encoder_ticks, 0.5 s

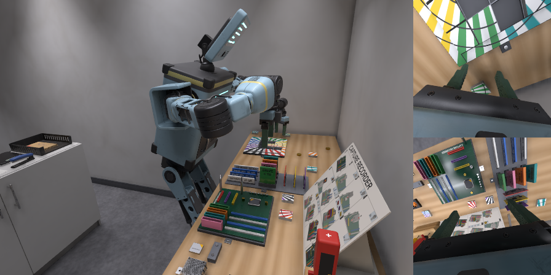R joints 112 45 -81 120 -81 99 -104, 396 -182 278, -1 0 -100, 0 100 0, 110. L joints 57 89 -64 95 87 -65 58, 347 583 50, 0 -1 -100, -79 62 0, 62. Torso joints 471. Base. Camera 547 -1048 602, -41 85 -34, 91 41 -6
3323,2562,1128,3411,1129,3178,861,110,2691,3061,1316,3126,3040,1314,2707,62,471,0,0,2048

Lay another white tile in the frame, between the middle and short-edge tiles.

3322,2562,1127,3411,1128,3177,861,110,2771,2964,1291,2876,3065,1271,3030,62,471,0,0,2048
